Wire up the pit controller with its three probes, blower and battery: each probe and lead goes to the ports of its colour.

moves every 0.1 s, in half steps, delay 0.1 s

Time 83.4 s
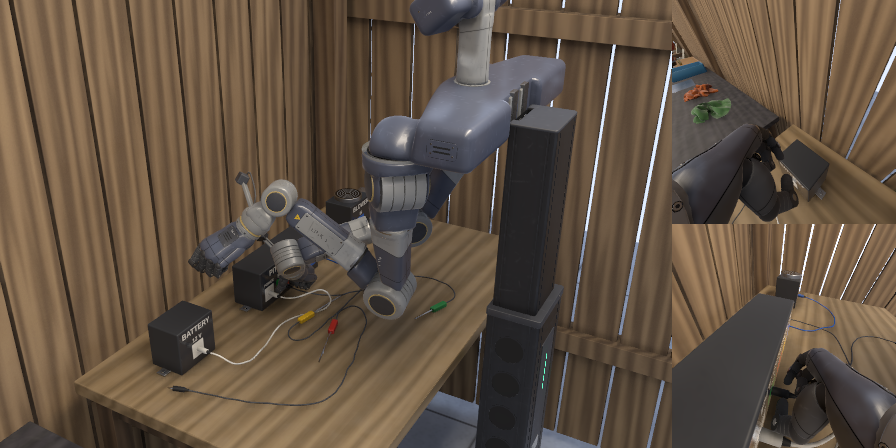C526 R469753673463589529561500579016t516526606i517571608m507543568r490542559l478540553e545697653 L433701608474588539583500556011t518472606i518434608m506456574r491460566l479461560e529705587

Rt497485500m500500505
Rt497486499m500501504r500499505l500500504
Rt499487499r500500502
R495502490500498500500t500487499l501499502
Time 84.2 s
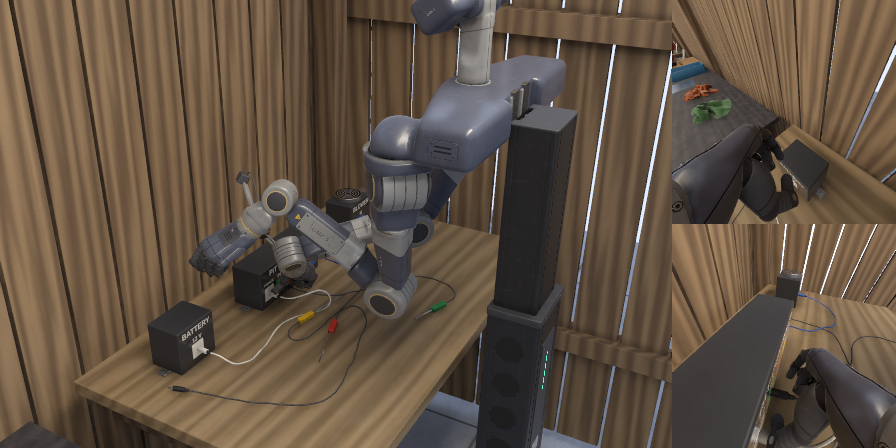C526 R469751672463589527560501580035t515510608i516576608m507544574r490541566l479539559e547698653 L433701608474588539583500556011t518472606i518434608m506456574r491460566l479461560e529705587

R554452477502496500500t501505498
R571458489502492500500t501508498
R573474529500490500500t501507498
R567490568500490500500
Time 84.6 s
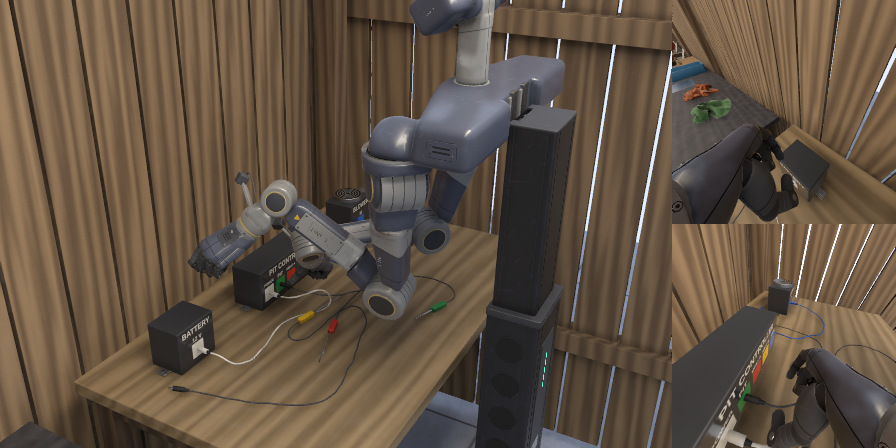C526 R480743670462588527557500582029t516516607i516576608m507544574r490541567l479539560e556703654 L433701608474588539583500556011t518472606i518434608m506456574r491460566l479461560e529705587

R561498584502492500500
R557500589502494500500
R555498589500494502500
R555498587500492502500
